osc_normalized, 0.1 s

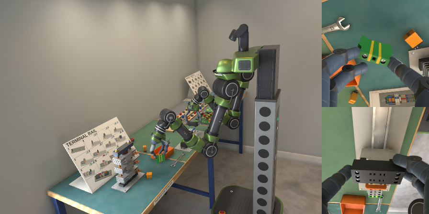R 375 62 117, -1 22 -98, -99 -14 -2, 61, tips 0 -40 145, 12 33 146, -12 44 147. L 382 543 110, 14 -10 -99, 37 93 -4, 30, tips 0 24 146, 12 -29 147, -12 -18 145. Base. Camera -297 1544 779, 51 -81 -31, -86 -50 -10

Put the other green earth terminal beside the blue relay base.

[-0.004, -0.003, -0.089, 0.000, 0.000, 0.000, 0.27, 0.000, -0.007, 0.005, 0.000, 0.000, 0.000, 0.000, 0.009, 0.003, 0.000, 0.000, 0.000, 0.000, 0.000, 0.000, 0.76, 0.000, 0.013, 0.000, 0.000, -0.010, 0.000, 0.000, 0.000, 0.000, 0.000, 0.000, 0.000]
